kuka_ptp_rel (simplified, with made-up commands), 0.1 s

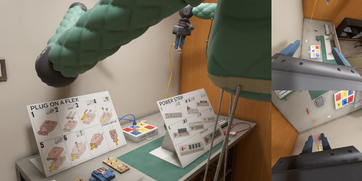R joints 101 108 -100 124 77 -82 43, 486 -704 496, 23 -12 -97, 45 89 0, 28. L joints 59 -2 -50 80 90 -86 131, 730 -334 527, -39 -68 -62, -88 48 2, 110. Torso joints 943. Base. Camera 74 627 517, 46 -86 -21, -88 -47 0

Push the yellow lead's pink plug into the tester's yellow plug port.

R: PTP_REL {A1 -0.26, A2 -0.13, A3 -2.53, A4 0.23, A5 0.13, A6 4.22, A7 -0.93}
R: GRIP(0.7)
L: PTP_REL {A1 -0.10, A2 0.02, A3 -0.05, A4 -0.02, A5 -0.05, A6 0.06, A7 -0.09}
SET_torso({t1 1.7})
